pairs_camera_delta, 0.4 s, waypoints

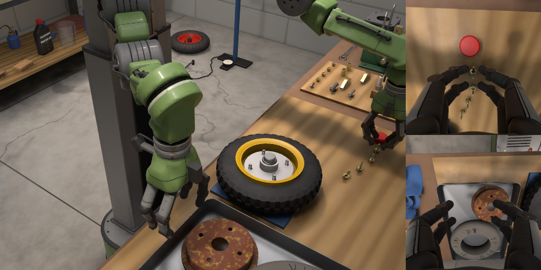R -47 139 782, 0 79 62, 58 -50 64, 72, tips 19 -44 147, 18 44 147, -18 44 147, -18 -44 147. L 470 12 1147, -1 79 62, 82 36 -45, 16, tips 18 16 147, 18 -16 147, -18 -16 146, -18 16 147. Base. Camera 1566, 0 -79 -61

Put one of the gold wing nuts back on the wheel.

R: position x=-1 y=+0 z=+0 grip=+1 thumb thumb_x=+0 thumb_y=+1 thumb_z=+0 index index_x=+0 index_y=+0 index_z=+0 middle middle_x=+0 middle_y=+0 middle_z=+0 ring ring_x=+0 ring_y=+0 ring_z=+0 | L: position x=+0 y=+16 z=+13 rotation rx=-0.2 ry=+0.6 rz=+0.1 grip=-1 thumb thumb_x=+0 thumb_y=+0 thumb_z=+0 middle middle_x=+0 middle_y=+0 middle_z=+0 ring ring_x=+0 ring_y=+0 ring_z=+0 | base forward=+0 left=+0 turn_left=+0.0
